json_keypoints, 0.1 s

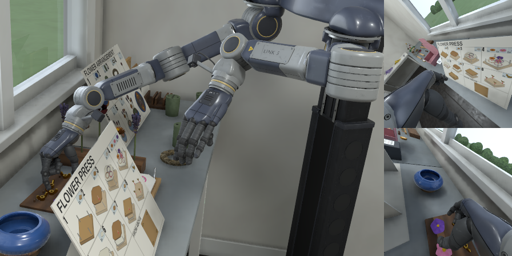R 705 -58 69, -8 26 -96, 96 28 0, 38, tips 15 10 124, 15 83 125, 6 43 75, -10 40 66, -21 39 60. L 451 212 266, 1 -1 -100, -84 -54 0, 96, tips 15 12 123, 21 -106 124, 4 -106 125, -13 -107 122, -28 -104 102. Base. Camera 879 1170 730, -37 -85 -37, -93 36 9
{"right": {"points": [714.2, -89.0, 184.8, 676.9, -65.9, 69.4, 732.5, -50.0, 69.1], "thumb": [15.3, 10.2, 124.4], "index": [15.4, 82.7, 125.5], "middle": [6.0, 43.4, 74.6], "ring": [-10.2, 39.9, 66.0], "little": [-21.0, 38.8, 59.7]}, "left": {"points": [449.5, 212.9, 385.7, 401.8, 180.2, 265.7, 499.5, 242.8, 265.9], "thumb": [15.0, 12.0, 123.1], "index": [21.1, -105.6, 124.2], "middle": [4.0, -106.2, 125.3], "ring": [-12.6, -106.9, 121.5], "little": [-28.2, -104.4, 102.2]}, "base": [0.0, 0.0, 0.000]}

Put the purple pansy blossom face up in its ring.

{"right": {"points": [714.1, -89.2, 183.5, 677.3, -66.0, 67.9, 733.0, -50.1, 68.0], "thumb": [15.4, 10.1, 124.4], "index": [15.3, 82.6, 125.5], "middle": [6.1, 43.5, 74.7], "ring": [-10.4, 40.0, 65.9], "little": [-20.7, 38.8, 59.7]}, "left": {"points": [449.1, 212.8, 385.5, 401.5, 180.2, 265.4, 499.2, 242.8, 265.7]}, "base": [-0.3, -0.1, 0.000]}
